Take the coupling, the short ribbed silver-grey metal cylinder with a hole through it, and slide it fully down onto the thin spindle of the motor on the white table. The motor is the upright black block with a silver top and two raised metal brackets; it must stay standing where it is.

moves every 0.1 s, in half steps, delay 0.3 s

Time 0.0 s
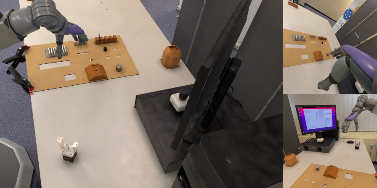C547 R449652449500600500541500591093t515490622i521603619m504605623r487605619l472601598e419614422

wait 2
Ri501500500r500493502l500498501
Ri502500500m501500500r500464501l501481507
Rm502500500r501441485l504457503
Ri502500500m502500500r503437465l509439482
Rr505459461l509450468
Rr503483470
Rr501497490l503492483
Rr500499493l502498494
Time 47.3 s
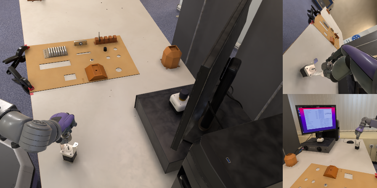C547 R458687375528596511495491599022t516526622i524563623m506563622r492529565l483530557e429646355

R551500509498534500500
R549504511498534500500
R545504513500534500500
R543506512500536498500
R543506514498536498500
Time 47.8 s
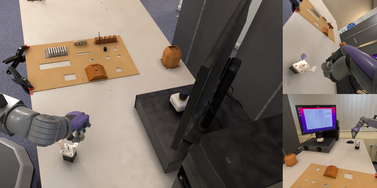C547 R471687377528596502521492597022t516526622i524563623m506563622r492529565l483530557e433645360

R539506516498534500500t502520493m500494498
R539508516498534500500
R537510516498534500500
R534512519498534500500
R532514521498536500500
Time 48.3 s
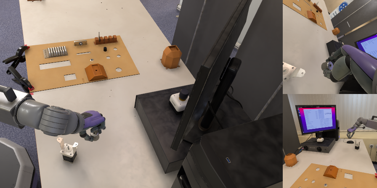C547 R483689379526596492551493586022t515526622i524563623m506563622r492529565l483530557e437647368

R530516523498536500500
R528518525498534500500
R523522526498534500500
R519524530498534500500
R511526531500534500500
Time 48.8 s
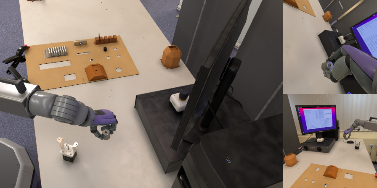C547 R492693384521596484576494565022t515526622i524563623m506563622r492529565l483530557e440650380

R505530533500534500500
R499532532498534500500
R493532529498534500500
R489534529500534502500
R487538529500534502500
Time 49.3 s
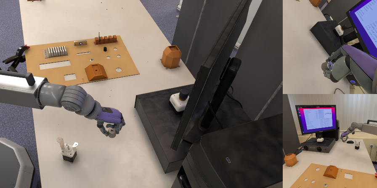C547 R496701391514596478592495538022t515526622i524563623m506563622r492529565l483530557e440657395

R487542527500534500500
R490546521500532500500
R492546517500528502500
R495538514500522502500
R499526508498514500500
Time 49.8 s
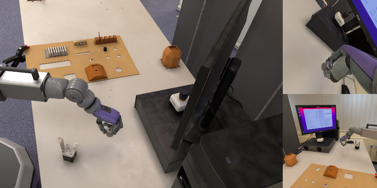C547 R493713399505597475600496504022t515526622i524563623m506563622r492529565l483530557e438666409

R500516502500506500500
R500508502
R498506502
R498508502
R500508500
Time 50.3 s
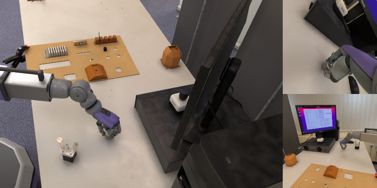C547 R493720400501597474600497492022t515526622i524563623m506563622r492529565l483530557e439672413

R500506500
hold
hold
R498504500t502510498i499494499m500496499r500500499
Rt501500500i501500500m501500500r500499500
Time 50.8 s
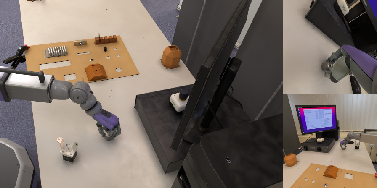C547 R493722401501597474600497492022t514526621i524563623m506563623r492529565l483530557e439673413

Rt500499500i500501500m500501500r499500500
Rr500500499
Rt500499500i499501500m500501500r500501500
Rm500501500
Rt500495500i500505500m500506500l500500501
Rt500492500i500513500m500510500r499501506l500499504
Rt501491500i500516499m500512500r499501507l500501508
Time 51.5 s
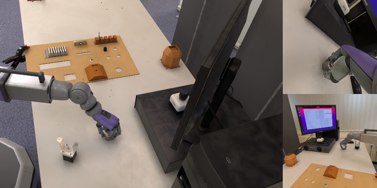C547 R493723400501597474600497492027t514523622i524565623m506565623r492529565l483530557e439674413

Rt501495500i500510499r499501505l500500506
Rt501499500i500503499r500501503l499502509
Rt500502500i500499500r500501503
R500494502r500501503
R500486502r500501503
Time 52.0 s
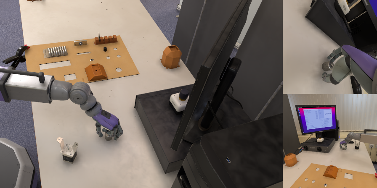C547 R493723400501597474600497492048t515515622i524579623m506578623r491530572l482530564e439674413

R500474500t500500501m500501500r500500502l501501502
R502460498r500500502
R509448491498500500500t500499500i500501500m500501500
R520446480496496502500
R538454466496492502500t500498500i500502500m500502500l500500501
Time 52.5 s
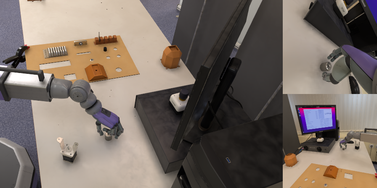C547 R493717400501597474600497492047t515517622i524578623m506579623r492531577l482532570e439669413

R551474453494488501500t500498500
R560492446492484499500t500498500i500502500m500502500
R560508444492482499500t500498500
R556522447492484501500t500498500i500502500m500502500
R551530453492486501500
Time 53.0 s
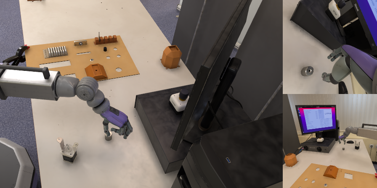C547 R506709388502595469600498503051t515515622i524581623m506581623r492531578l482532570e450662404

R542534462492486499500i500502500
R529538473494490499500t500499500i500501500
R516534485496494500500
R507526495
R500514500498498498500
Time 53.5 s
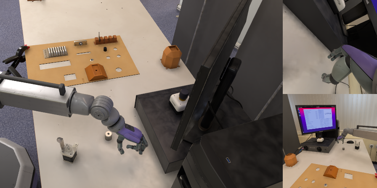C547 R517718378505593464599500515055t515513622i524583623m506582623r492531578l482532570e462669393

hold
hold
hold
hold
R498488502
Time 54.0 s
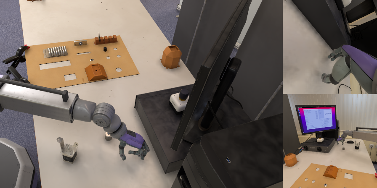C547 R518721377506593463599500516055t515512622i524583623m506582623r492531578l482532570e463673392

R496476504m500501500
R489462509502500500500
R480452516502498500500
R467444529504498502500
R454442542t500499500i500501500
R441446552504498500500
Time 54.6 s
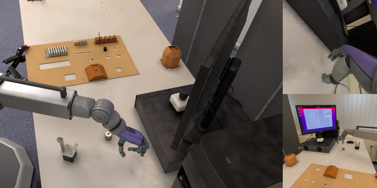C547 R515713380506593464599500517056t515512622i524583623m506583623r492531578l482532570e461667394

R434454558506498501500
R432472562
R434492558504500502500m500501500
R449514545504498502500
R467530531
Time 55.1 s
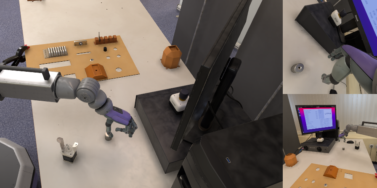C547 R498702395506594467598500518057t514511622i524584623m506583623r492531578l482532570e446656404

R482532516
R491524507502500500500
R496512504
hold
hold
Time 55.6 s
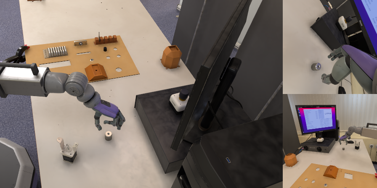C547 R492708400506595469598500519057t515511622i524584623m506584623r492531578l482532570e438661409

hold
R500506502t500501500i500499500m500499500
R500516502t500502500i500497500m500498500
R500526500t500504500i500496500m500495500
R498534500t501505499m500498499r500500499l501500500
R498538500t501500500m500499500
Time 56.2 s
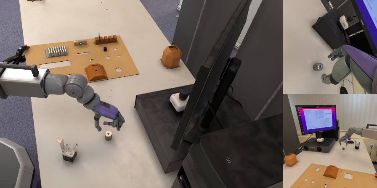C547 R492710401506595470598500519056t515512622i524583623m506583623r492531578l482532570e438663409

R498538502t500502500i500496500m500497500
R500530502i500494500m500496500
R500520502t500503500m500495500
R500508500t500503500i500495500m500495500l500501501
Rt500503500i500495500m500496500
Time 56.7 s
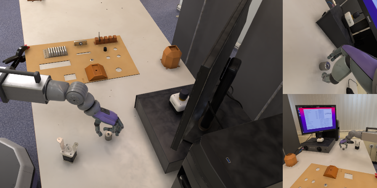C547 R492720401506595470598500519047t515516622i524577623m506579623r492531578l482532570e437672409

Rm500495500
Rt500503500i500496500m500495500
R498500502t500504500i500496500
Rt500505500i500496500m500496500
Rt500505500i500495500m500496500
